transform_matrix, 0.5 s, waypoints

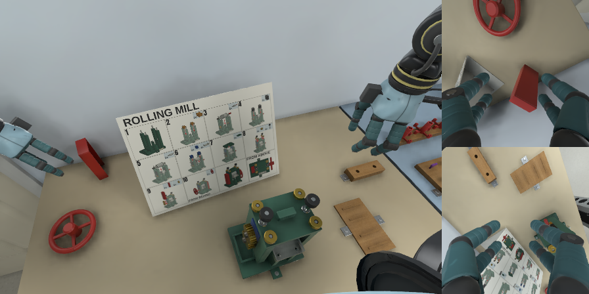R 334 -398 1131, 0 0 -100, -87 50 0, 43, tips 18 -30 131, 19 30 131, -19 30 131, -19 -30 131. L 555 303 1017, 0 -36 -93, 70 66 -25, 76, tips 19 46 131, 19 -46 131, -19 -46 131, -19 46 131. Base. Camera 126 -21 1480, 60 -17 -78, -28 -96 0
right matrix: -0.498 -0.867 0.004 0.334 -0.867 0.498 0.000 -0.398 -0.002 -0.004 -1.000 1.131; gripper: 0.043; thumb: 0.018 -0.030 0.131; index: 0.019 0.030 0.131; middle: -0.019 0.030 0.131; ring: -0.019 -0.030 0.131
left matrix: -0.709 0.705 0.000 0.555 0.658 0.663 -0.357 0.303 -0.251 -0.253 -0.934 1.017; gripper: 0.076; thumb: 0.019 0.046 0.131; index: 0.019 -0.046 0.131; middle: -0.019 -0.046 0.131; ring: -0.019 0.046 0.131
base: 0.000 0.000 0.000

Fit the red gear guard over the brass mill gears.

right matrix: -0.498 -0.867 0.004 0.334 -0.867 0.498 0.003 -0.398 -0.004 -0.002 -1.000 1.130; gripper: 0.044; ring: -0.019 -0.031 0.131
left matrix: -0.290 0.956 0.049 0.605 0.940 0.294 -0.172 0.278 -0.179 -0.004 -0.984 1.023
